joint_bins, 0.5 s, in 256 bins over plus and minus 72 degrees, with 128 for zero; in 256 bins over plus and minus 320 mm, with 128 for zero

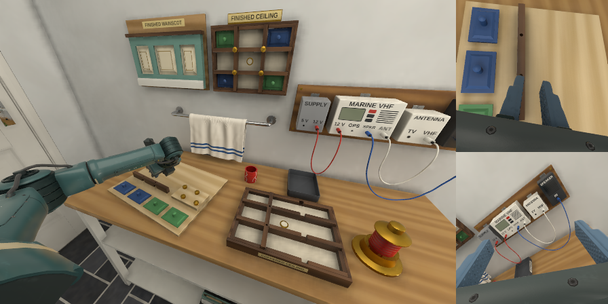R joints -17 53 76 138 -100 68 35, 345 -437 408, 100 4 -7, 1 -92 -40, 110. L joints 66 61 -70 93 -141 95 98, 521 484 92, 22 60 -77, 94 -35 0, 23. Torso joints 296. Base. Head 21 30. Camera 114 32 500, 81 31 -50, 35 -94 0

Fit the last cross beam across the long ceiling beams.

128 128 128 128 128 128 128 255 131 127 126 106 130 123 128 53 128 128 128 128 128 128
